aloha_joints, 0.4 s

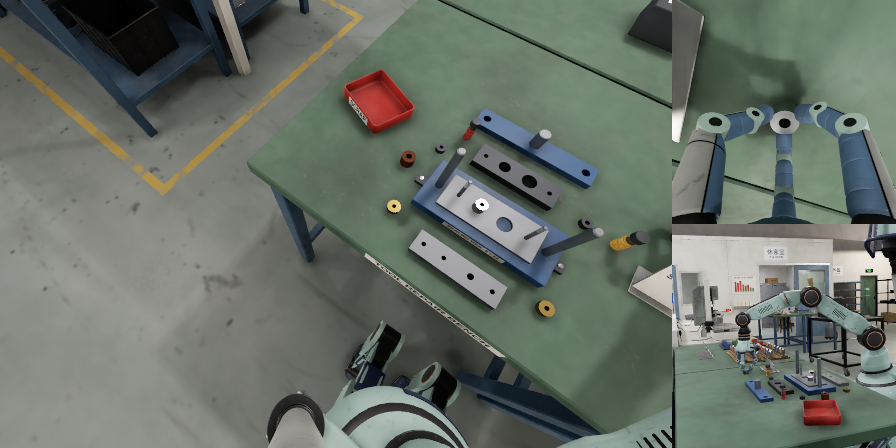R joints 17 38 64 3 67 -18, 579 -174 25, 0 -1 -100, 100 1 0, 25, tips 0 -20 146, 18 10 146, -17 10 146. Torso joints 160. Base. Camera 25 245 534, 28 23 -93, 62 -78 0
[0.288, 0.665, 1.112, 0.053, 1.178, -0.315, 0.17, 0.000, -0.020, 0.146, 0.018, 0.010, 0.146, -0.017, 0.010, 0.146, 0.160, 0.000, 0.000, 0.000]

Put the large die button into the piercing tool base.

[0.289, 0.658, 1.105, 0.053, 1.191, -0.315, 0.06, 0.000, -0.012, 0.142, 0.008, 0.005, 0.140, -0.006, 0.003, 0.140, 0.160, 0.000, 0.000, 0.000]
